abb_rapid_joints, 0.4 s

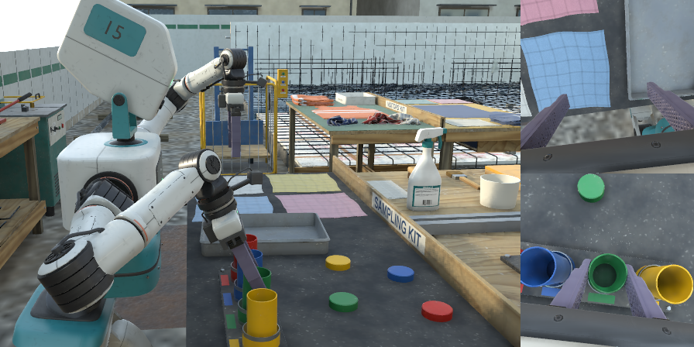R joints 138 93 -110 142 -87 93 -131, 347 -338 87, 42 1 -91, 0 -100 0, 53. L joints 142 58 -102 105 -55 113 -129, 348 293 228, 0 0 -100, 0 -100 0, 128. Torso joints 215. Base. Camera 232 -1326 558, 12 96 -24, 99 -12 0
T_ROB_R: MoveAbsJ [138.5,93.2,-109.7,141.9,-87.3,93.4,-131.1], vmax, fine, tool0;
T_ROB_R: g_MoveTo 53.2;
T_ROB_L: MoveAbsJ [141.6,58.2,-102.3,105.0,-54.5,113.1,-128.6], vmax, fine, tool0;
T_ROB_L: g_MoveTo 128.0;
Set_torso [215.3];
Set_base [0.0,0.0,0.0];

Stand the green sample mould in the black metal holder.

T_ROB_R: MoveAbsJ [138.4,93.1,-109.8,141.7,-87.4,93.2,-131.2], vmax, fine, tool0;
T_ROB_R: g_MoveTo 69.2;
